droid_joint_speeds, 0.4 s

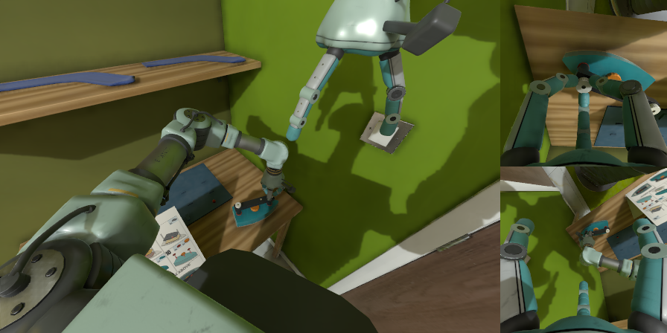R joints 160 -2 -132 83 -43 98 109, 383 25 586, 0 0 -100, 0 100 0, 142, tips 0 -82 147, 71 41 147, -71 41 147. L joints 88 25 -114 85 111 -77 91, 535 139 119, 0 0 -100, -99 -14 0, 20, tips 0 18 145, 15 -9 146, -17 -9 146. Torso joints 433. Base. Camera 101 36 716, 65 30 -70, 42 -91 0

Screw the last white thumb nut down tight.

[0.00, 0.00, 0.00, 0.00, 0.00, 0.00, 0.00, 0.00, 0.000, 0.000, 0.000, 0.000, 0.000, 0.000, 0.000, 0.000, 0.000, -0.12, 0.04, 0.21, -0.01, -0.06, -0.20, -1.45, 0.96, 0.000, 0.000, 0.000, 0.003, -0.001, 0.001, 0.000, 0.000, 0.000, 0.000, 0.000, 0.000, 0.000]
